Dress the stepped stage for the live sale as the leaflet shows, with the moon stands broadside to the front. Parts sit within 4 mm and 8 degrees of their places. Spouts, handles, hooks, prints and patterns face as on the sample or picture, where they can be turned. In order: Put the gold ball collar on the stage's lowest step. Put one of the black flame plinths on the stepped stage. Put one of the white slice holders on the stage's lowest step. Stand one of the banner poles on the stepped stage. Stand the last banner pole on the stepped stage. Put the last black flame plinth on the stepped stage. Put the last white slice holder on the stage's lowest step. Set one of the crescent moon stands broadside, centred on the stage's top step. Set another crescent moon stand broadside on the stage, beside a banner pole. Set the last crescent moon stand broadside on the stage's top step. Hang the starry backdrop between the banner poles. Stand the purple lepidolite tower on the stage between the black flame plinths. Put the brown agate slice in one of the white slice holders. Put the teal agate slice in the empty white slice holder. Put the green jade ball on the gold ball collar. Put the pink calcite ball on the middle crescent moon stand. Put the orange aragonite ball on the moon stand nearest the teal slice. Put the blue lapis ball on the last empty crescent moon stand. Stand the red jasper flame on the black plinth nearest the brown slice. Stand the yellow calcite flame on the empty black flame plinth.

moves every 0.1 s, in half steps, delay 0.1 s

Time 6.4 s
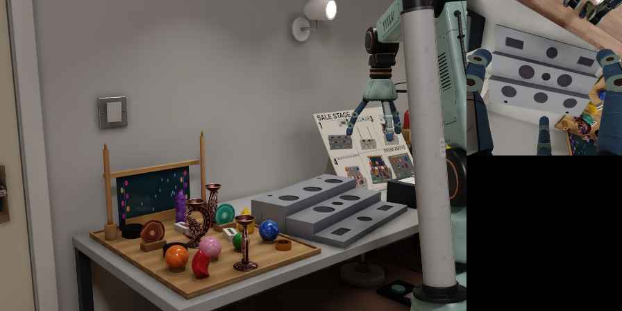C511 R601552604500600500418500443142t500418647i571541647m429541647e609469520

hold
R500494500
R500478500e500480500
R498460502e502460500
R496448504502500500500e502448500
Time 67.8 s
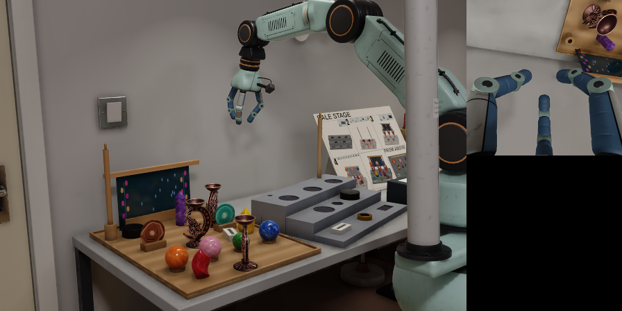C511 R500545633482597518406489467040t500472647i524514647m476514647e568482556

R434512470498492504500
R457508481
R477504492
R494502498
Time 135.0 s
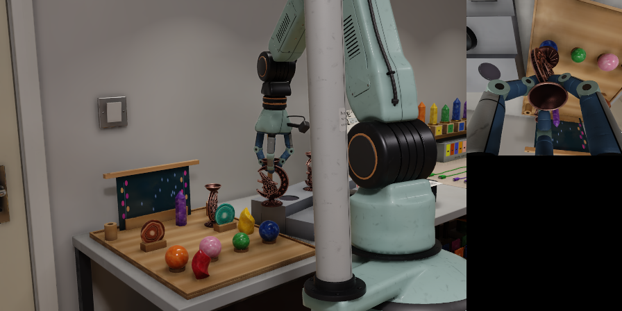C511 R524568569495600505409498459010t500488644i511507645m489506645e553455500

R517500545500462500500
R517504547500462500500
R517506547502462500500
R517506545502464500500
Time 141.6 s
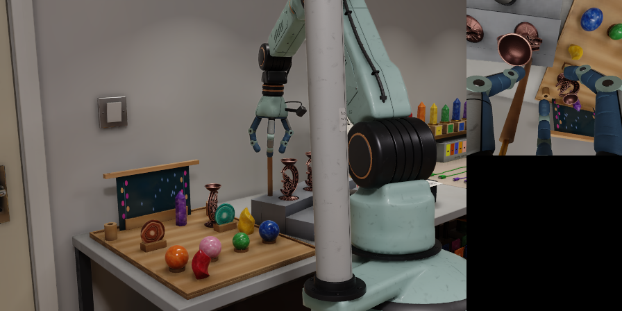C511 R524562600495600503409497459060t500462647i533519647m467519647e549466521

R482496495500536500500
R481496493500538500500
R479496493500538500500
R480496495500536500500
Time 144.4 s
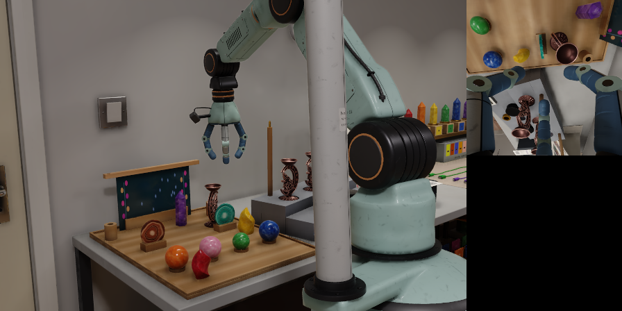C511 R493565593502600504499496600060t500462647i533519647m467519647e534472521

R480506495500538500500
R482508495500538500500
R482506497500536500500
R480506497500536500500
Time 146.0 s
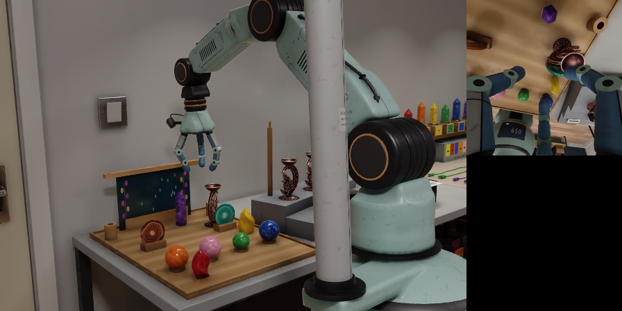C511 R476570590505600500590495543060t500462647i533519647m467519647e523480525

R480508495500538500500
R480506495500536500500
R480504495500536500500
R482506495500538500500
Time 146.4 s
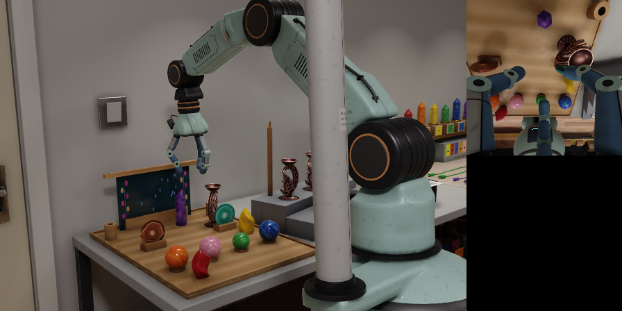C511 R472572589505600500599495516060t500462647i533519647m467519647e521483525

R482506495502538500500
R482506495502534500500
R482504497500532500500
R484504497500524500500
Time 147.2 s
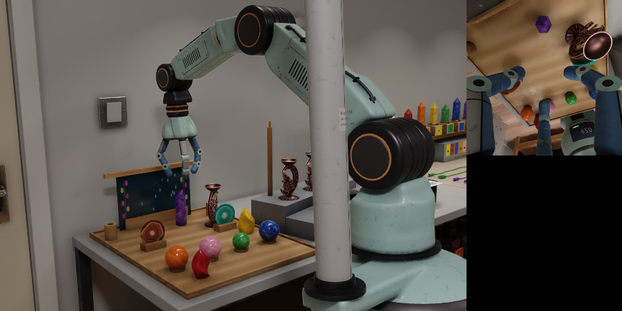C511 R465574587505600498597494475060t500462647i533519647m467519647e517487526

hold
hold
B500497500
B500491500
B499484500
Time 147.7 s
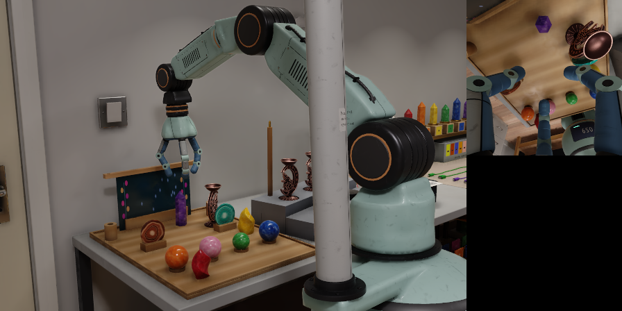C511 R465574587505600498597494475060t500462647i533519647m467519647e518487527

B499477500
B499471499
B499468499
B499469500
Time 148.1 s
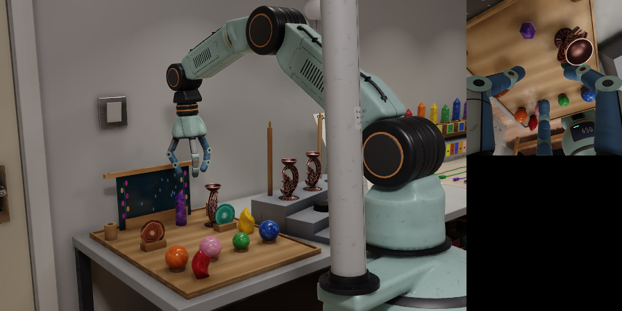C511 R473574593505600498597494475060t500462647i533519647m467519647e525487532

B499471500
B499475500
B500481500
B500489500
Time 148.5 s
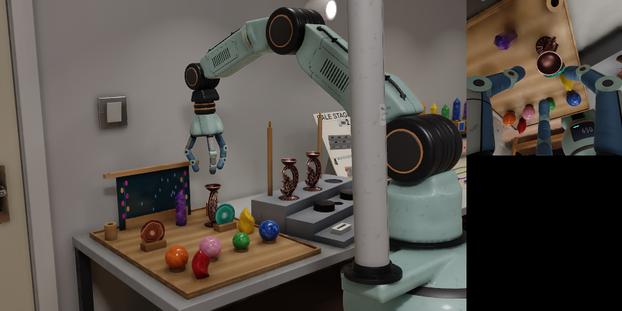C511 R483574601505600498597495475060t500462647i533519647m467519647e535487539

hold
hold
hold
hold
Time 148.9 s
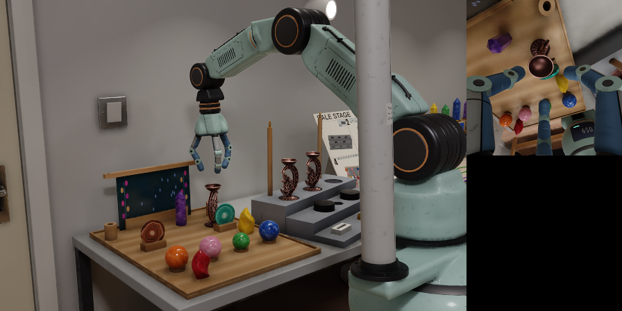C511 R485574602505600498597494475060t500462647i533519647m467519647e537487541

hold
hold
hold
R498514500
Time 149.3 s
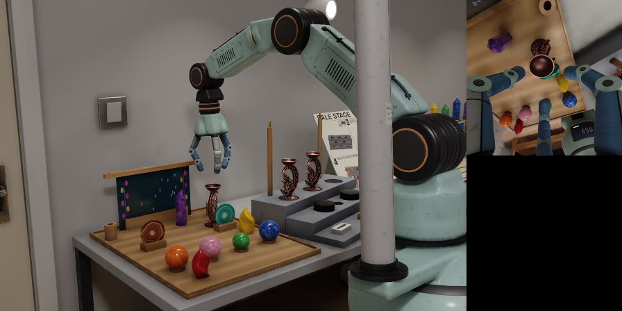C511 R485574602505600498597494475060t500462647i533519647m467519647e537487541

R498528500
R498534500502502500500
R498530502
R500516500
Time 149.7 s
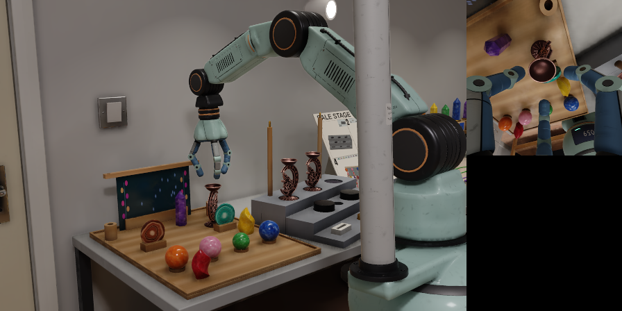C511 R485579602505600499596494474060t500462647i533519647m467519647e536489542

R500506500
R500500500
hold
hold
R500506500
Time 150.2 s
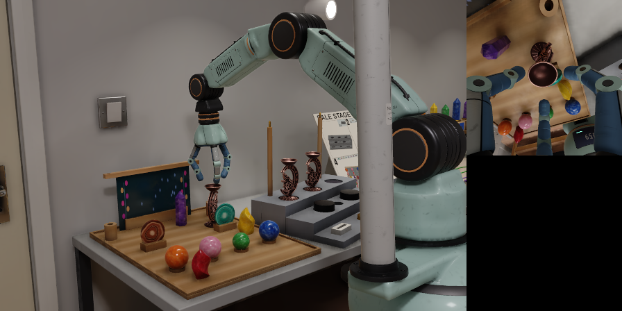C511 R485581602505600499596495474060t500462647i533519647m467519647e536489542

R502512502500502500500
R502524502
R500534502500502500500
R500540502
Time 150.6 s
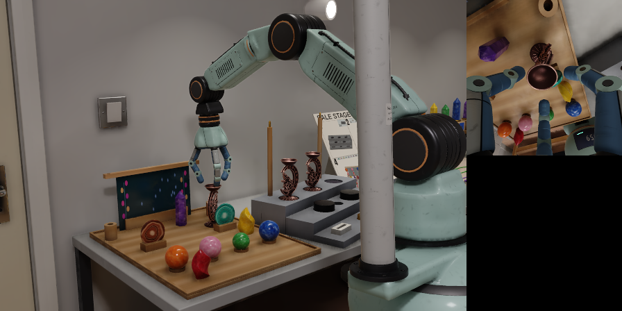C511 R485584602505600499596495473060t500462647i533519647m467519647e535490542

R500536500
R500526500
R500518500
hold
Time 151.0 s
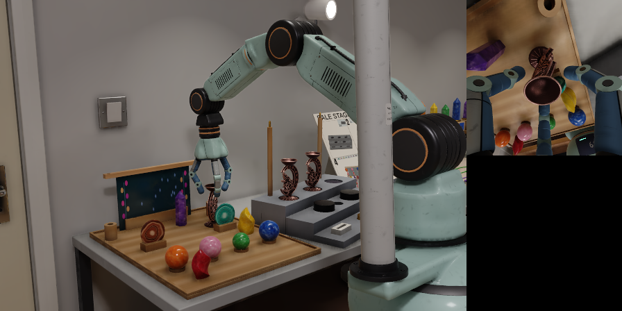C511 R485592603505600499596494473060t500462647i533519647m467519647e534494544

R500502500
Rt500506500i496498500m505497500
hold
Rt500506500i496497500
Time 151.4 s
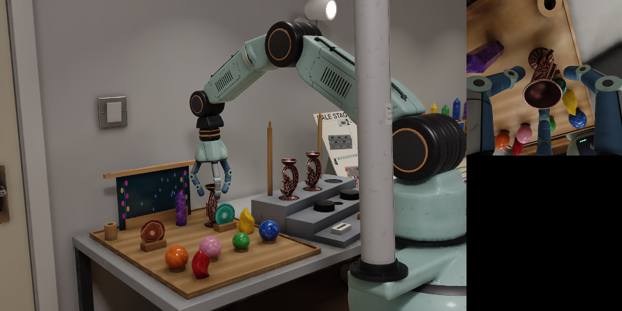C511 R485592603505600499596495473056t500465647i532519647m469518647e534494544

Rt500506500i496497500m505497500
Rt500506500i496497500m505497500
Rt500506500i496498500
Rt500506500i496498500m505497500
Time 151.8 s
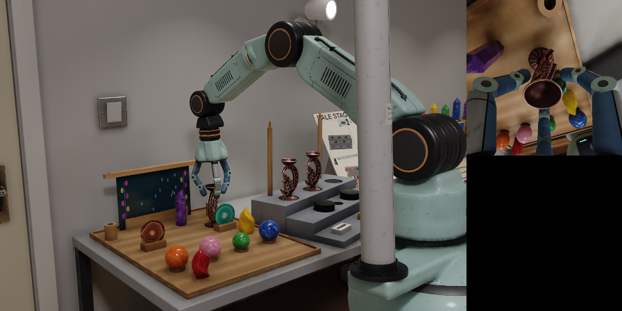C511 R485592603505600499596495473043t500472647i527515647m474515647e534494544

Rt500506500i496498500m505497500
Rt500501500i496498500
Ri496498500m505497500
Ri496498500m505497500
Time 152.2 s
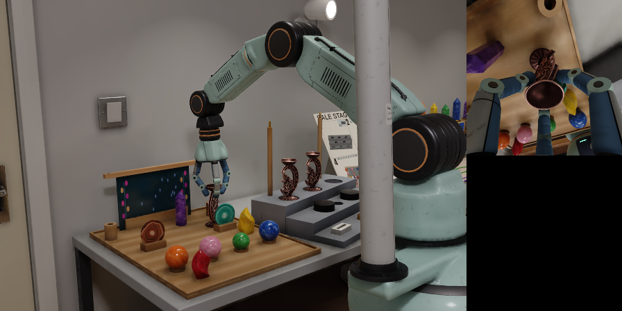C511 R485592603505600499596495473033t500477647i523513647m479512647e534494544

Ri496498500m505497500
Ri496498500m505497500
Ri496497500m505497500
Ri496497500m506497500
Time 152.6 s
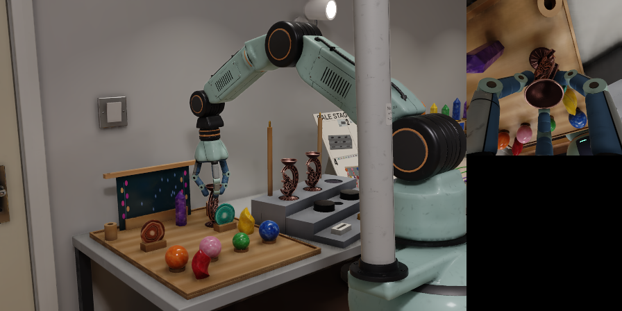C511 R485592603505600499596495473027t500476647i519511647m484509647e534494544

Ri496497500m501499499
Ri495497500m500500499
Ri495497500
Ri495497500
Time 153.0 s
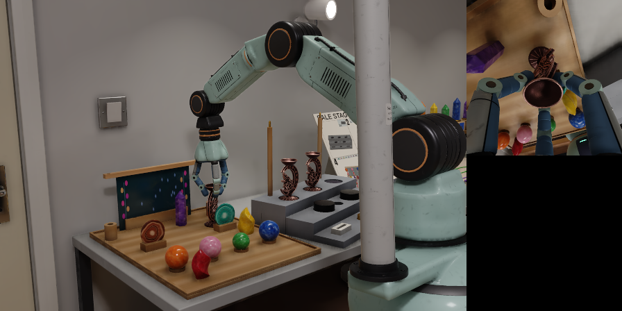C511 R485592603505600499596495473023t500475647i515509647m486508647e534494544

Ri494496499
Ri494496499
Ri494496499
Ri494496499
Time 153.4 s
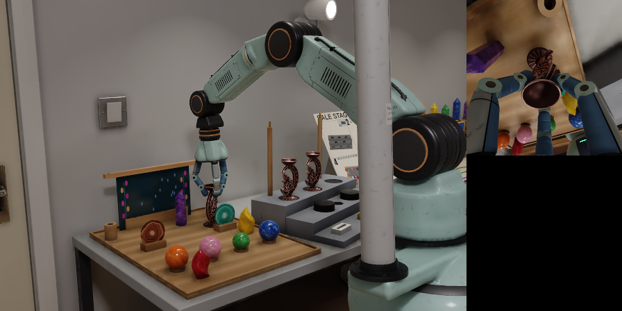C511 R485592603505600499596494473021t500475647i511507648m486508647e534494544

Ri493495499
Rt500505498i494495496m504498498
Rt500511496i489492492m511494494
Rt500516493i484489487m517490490
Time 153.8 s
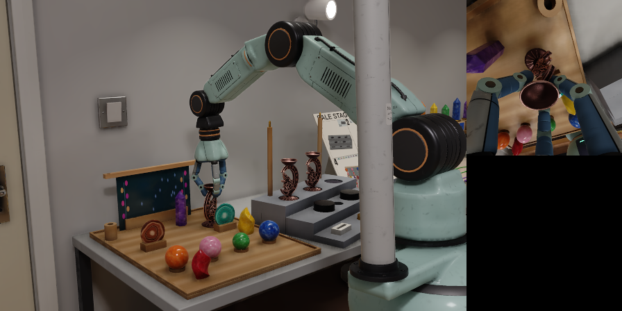C511 R485592603505600499596494473018t500475647i507506648m485508647e534494544

Ri484488487
hold
Rt500509497i486490490m511492494
Ri486491490
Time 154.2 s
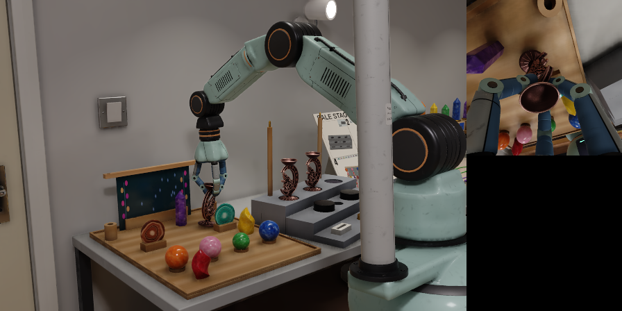C511 R485592603505600499596494473007t500482644i504504645m491506643e534494544

hold
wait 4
R500496500
hold
hold
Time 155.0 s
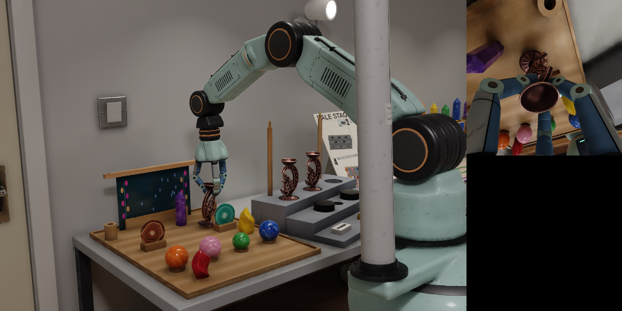C511 R485592603505600499596495473008t500481644i504504645m491506644e534494544

hold
R500488500500498500500
R502474500500494500500
R507462508500484498500i486491491m512493494
R513454515500474498500
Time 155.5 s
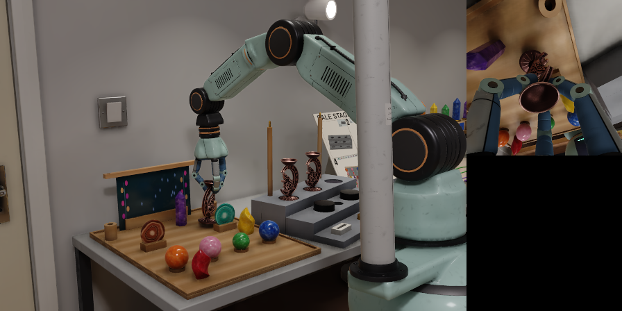C511 R485589603505600499597495475008t500481644i504504645m491506644e535492544

R520450525500466498500
R526450530500464498500
R528454532500464498500
R532454534502462498500
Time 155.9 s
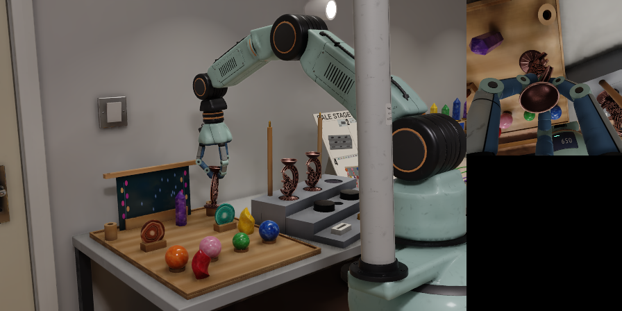C511 R489579608507600501600493497008t500481644i504504645m491506644e537490544

R534456534502462498500
R536458534502462498500
R538460533502462500500
R538460531502464500500
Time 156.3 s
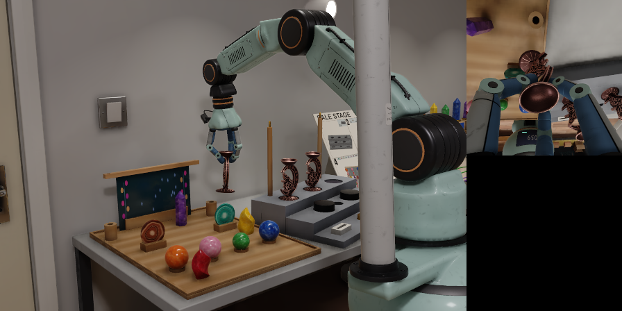C511 R497570615508600504596491526008t500481644i504504645m491506644e542487545

R540460531502464498500
R540462531502462498500
R542462531502462500500
R544462529502464500500
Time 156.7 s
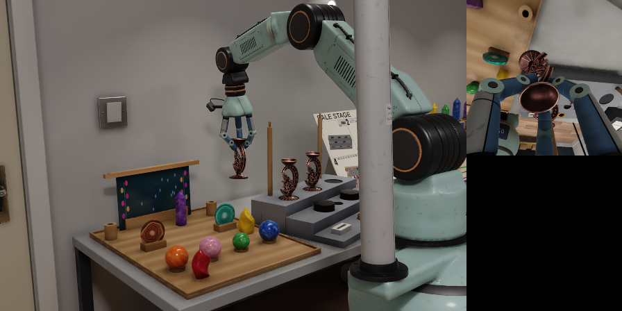C511 R507560623507599508583490555007t500481644i504504645m491506644e549483546

R546464527502464498500
R548464527502462498500
R548466527502462500500
R550468525502462500500
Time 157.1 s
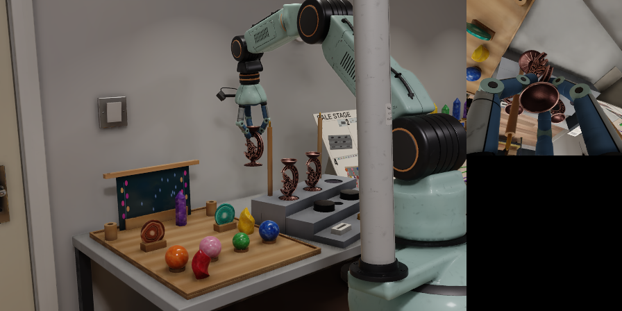C511 R515554629505599511567489574007t500481644i504504645m491506644e553481546

R552470524502462500500
R552470524502464500500
R554474524502464500500i486492491m512493493
R558476524502462500500
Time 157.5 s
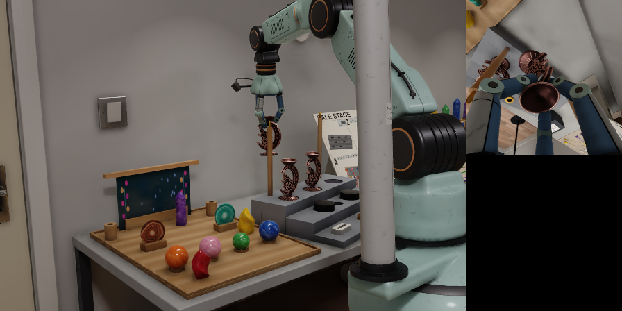C511 R526547634501599513544488589007t500481644i504504645m491506644e559478546

R558480522502462500500
R558482522502462500500
R560486522502462502500
R560490520502464502500
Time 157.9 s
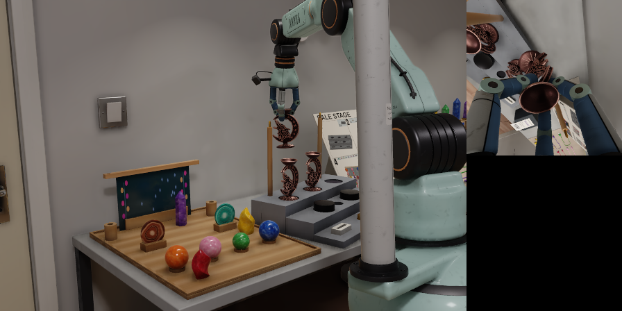C511 R539543639497599515516486598007t500481644i504504645m491506644e566476547

R562496520502464500500
R562502520502462500500
R562508520500462502500
R562512520500462502500
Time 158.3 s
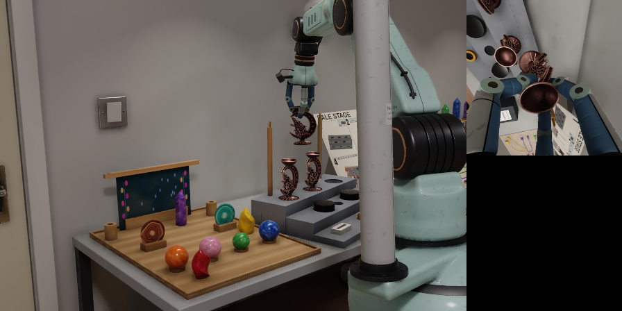C511 R554542644491599514485485598007t500481644i504504645m491506644e574477551

R558518520502464502500
R555526516502462502500
R553532516502462502500
R549536515502464500500
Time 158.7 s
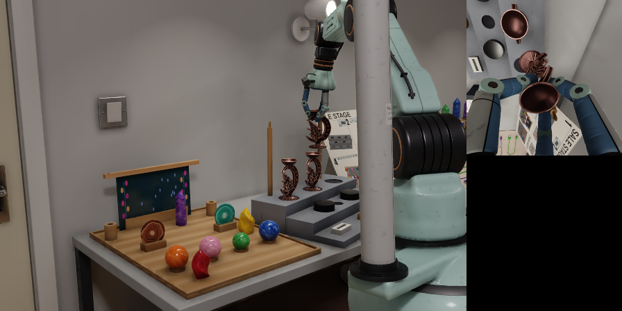C511 R566547648486598512458483589007t500482644i504504645m491506644e581481555

R543544515500462500500
R537548511500462502500
R531554510500462502500
R527556508502464502500
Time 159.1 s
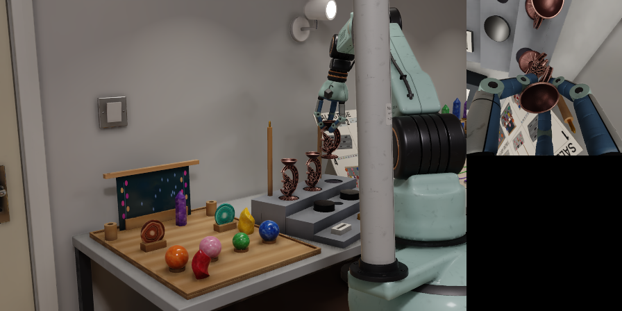C511 R574556651482598508437483576007t500482644i504504645m491506644e585487560

R517556507502466502500
R510550505500470502500
R506540502500478500500
R504528500500486500500
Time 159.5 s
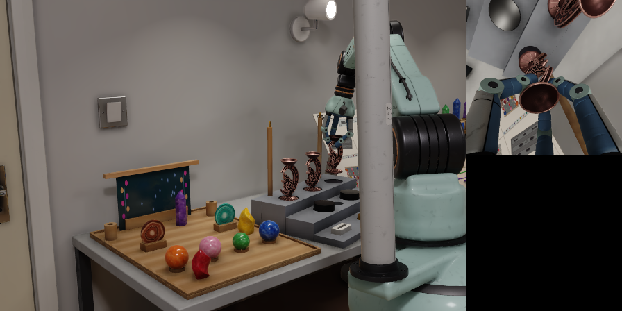C511 R578568652479598503420481557007t500482644i504504645m491506644e588494565

R500512498
hold
R500498500
hold
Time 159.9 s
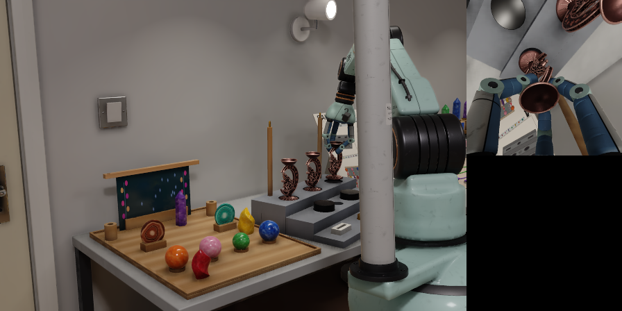C511 R579572652479598502417481552007t500482644i504504645m491506644e588496566

R500500500
R496502498498504498500
R492504499496506496500
R494506500
R498508500
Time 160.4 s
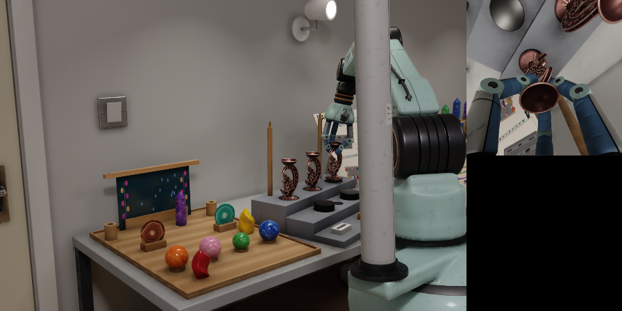C511 R578573652480598500418484555007t500482644i504504645m491506644e587497566

R502506500
R502506500t501509497i486493491
R500506500
R500508500
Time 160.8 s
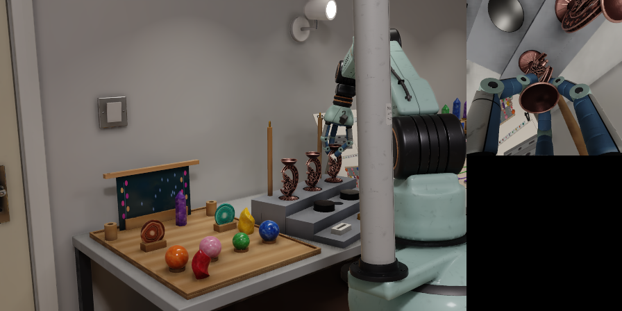C511 R578575652480598500418484555007t500482644i504504645m491506644e587498567

R500508500
R500506500
hold
R500498500
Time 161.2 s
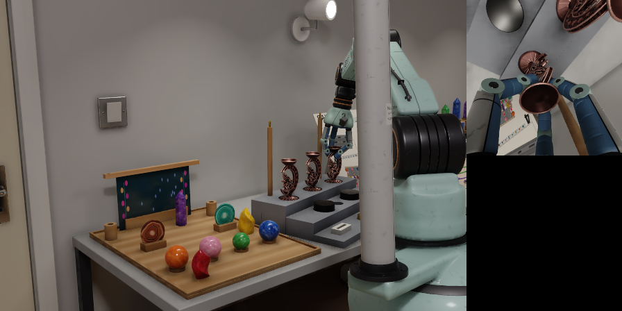C511 R578576652480598500418484555007t500482644i503505645m491506644e587498567

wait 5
R500500498t501507497i488493492
Rt500503499i494497497m505497498
Rt500499500i501500500m499500500
Rt500498500i502501500m498501500
Rt500496500i504502500m497502500
Rt500486501i520511500m487507501
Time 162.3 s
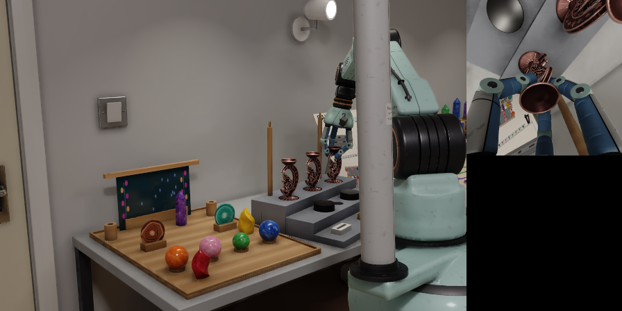C511 R578576652481598500418483555012t500480645i505506645m489507644e587498567

Rt500472501i533517499m472515501
Rt500479501i529515500m477512501
Rt500491501i517508501m485508501
hold
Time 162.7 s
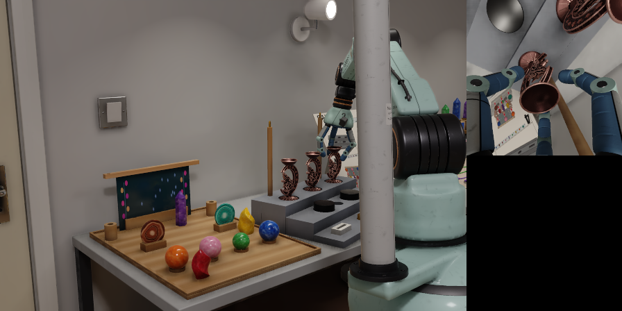C511 R578576652481598500418484555060t500457646i530518645m469518646e587498567

hold
R502492500
R504478500
R506464500
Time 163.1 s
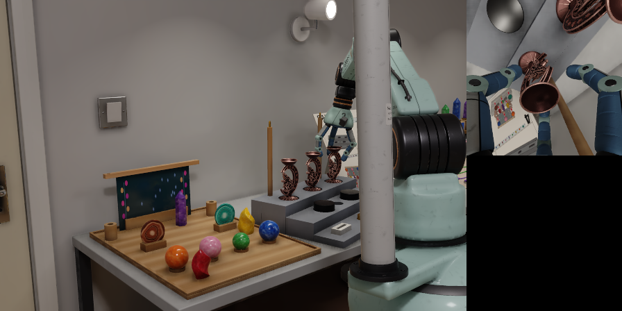C511 R578575652481598500418484555068t500458647i536521647m464521646e587497567

R508454499t500503500i498499500m501499500
R497460486t500505500i491495500m508495500
R482472469t500505500i496497500
R457478453t500505500i496497500m504498500
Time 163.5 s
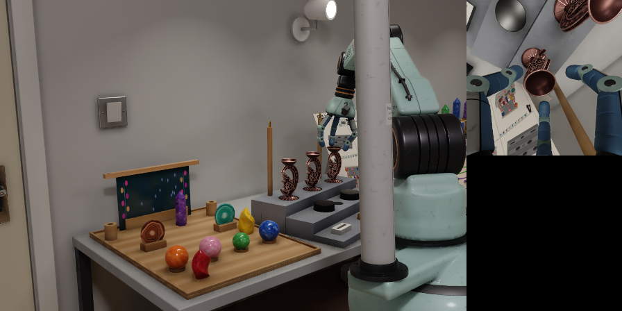C511 R579567651481598500418483555063t500460647i534520647m466520646e587494564

R436478440t500506500i497498500m503498500
R420478439t500502500
R410480448500496498500t500506498i492495498m508496498
R403484459504490498500t500502500i498499500m501499500
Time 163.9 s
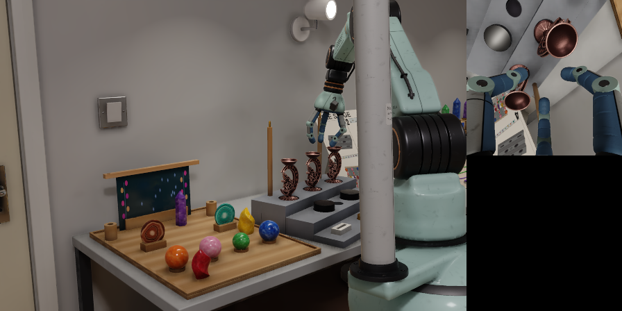C511 R563561638481598501418483555050t500466647i529516647m472516646e579478552

R397488467506486496500t500507498i493496498m506497498
R396490473506484496500t500499501i502502501m497502501
R394492477506482496500
R395492483508482495500i504502501
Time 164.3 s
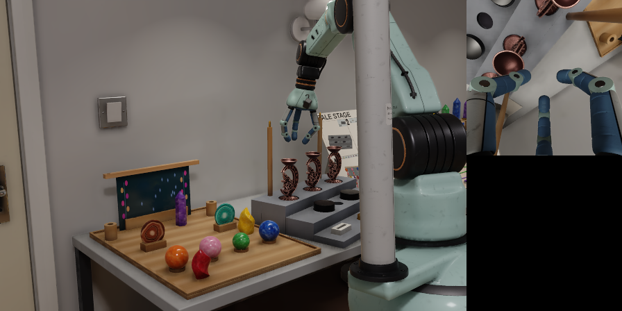C511 R541559631484599503412484545042t500470646i525514646m475514645e569475547

R393496487508482497500
R393500487508482497500
R395500489508482497500
R395502489508482497500
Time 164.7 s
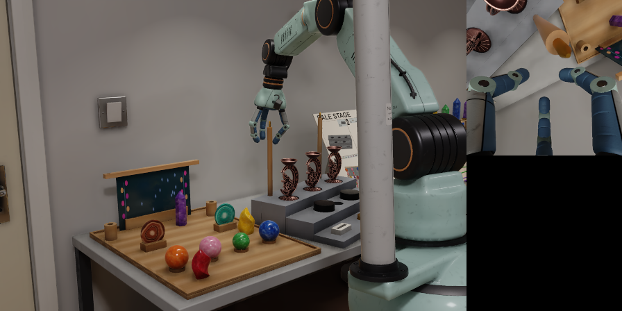C511 R520558628486599507407485533048t500468647i528516647m472516646e561477546

R393504489508482497500
R393508487508482497500
R395510487508482499500
R395510485508482499500
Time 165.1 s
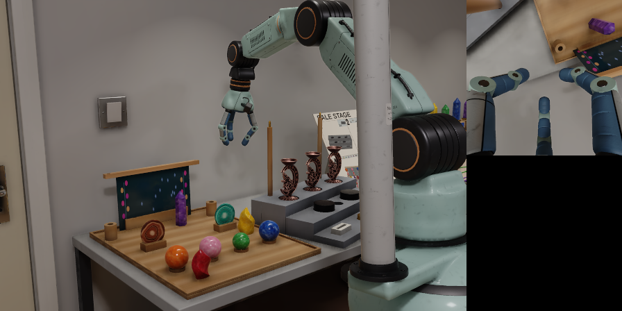C511 R497559626488599510403486519048t500468647i528516647m472516646e549483546

R397512483508482499500
R396514477510482499500
R396516475510482499500
R400518471508482499500
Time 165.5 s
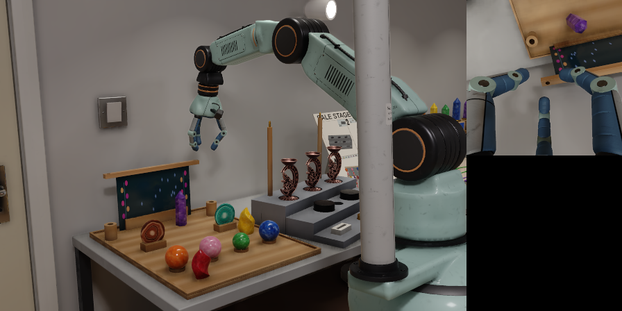C511 R474562622487598515401487504048t500468647i528516647m472516646e537493546

R401522467508482499500
R407522462508482501500
R417522460508484501500
R438518466506490502500
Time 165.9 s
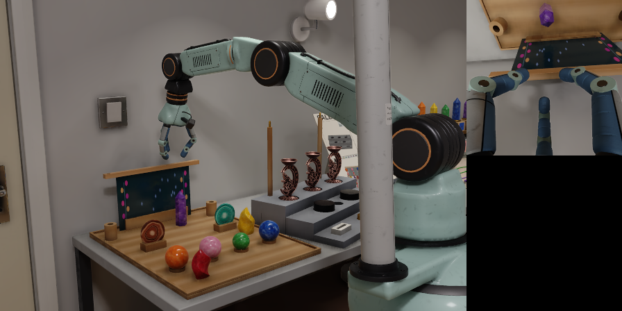C511 R450567614485597519401487489048t500468647i528516647m472516646e522508542

R462514479
R483508491
R494502496
hold
